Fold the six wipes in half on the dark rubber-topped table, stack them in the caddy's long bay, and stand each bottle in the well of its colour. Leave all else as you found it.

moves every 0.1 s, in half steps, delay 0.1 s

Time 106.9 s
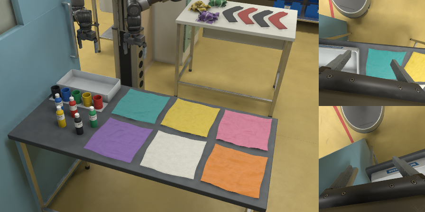C537 R392753726500600500589500455110e366722794 L468735678500600500589500455110e522641686

hold
B500500502
B499500509
B498500518
B498500527
B497500535
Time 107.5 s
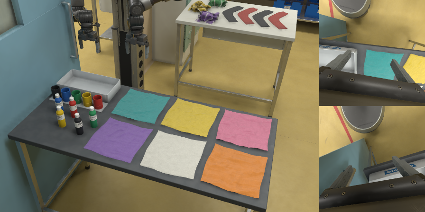C537 R395753725500600500591500458110e367722793 L472735680500600500591500458110e526641688

L504500501 B496500543
R502500500 B495500550
B495500557
B495500563
R502498500 L502500502 B494500569
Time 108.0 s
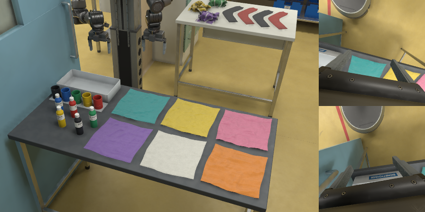C537 R413753723500600500597500475110e372722785 L498735692500600500597500475110e546641708

B493500573
B493499578
B493499581
L500498502 B493499582
B492499582
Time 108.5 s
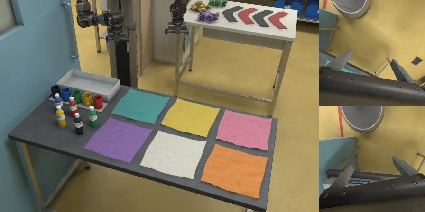C537 R441753725500600500600500503110e384722773 L531735720500600500600500503110e573642748

B492499583
B493499582
B493499581
B493499577
B493499572
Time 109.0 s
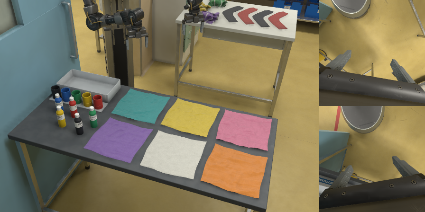C537 R469753737500600500594500533110e400722765 L556735759500600500594500533110e588641799

B494499568
B495499564
B495500557
B495500551
L498500498 B496500543
